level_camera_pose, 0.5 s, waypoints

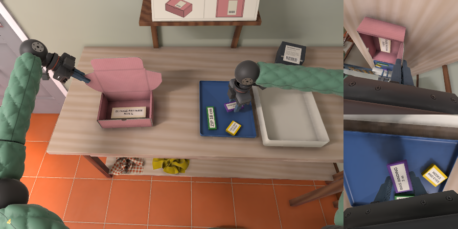R 251 802 530, 0 100 0, 25 0 -97, 42. L -384 688 598, 64 76 1, -2 0 100, 2. Base. Camera 856, -3 86 52, 100 3 0
R563701382500600500525500403042 L404672399564576501498500600002 B500500500

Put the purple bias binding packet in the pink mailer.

R545684381500600500524500403040 L404672399564577502497500600000
